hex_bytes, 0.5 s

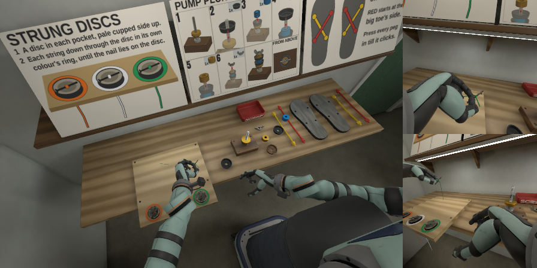R 141 739 230, -71 65 -28, -36 0 93, 39, tips 13 4 105, 12 75 105, 5 37 62. L -56 657 284, 53 64 55, 72 1 -69, 0, tips 15 -32 90, 16 -42 92, 5 -37 54. Base. Camera 802, -4 84 54, 100 4 0

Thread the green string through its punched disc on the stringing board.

80080080080080080084380080080080080080080080080085EAA852D4947FDAD3FE6800800800800800800800800800800800800
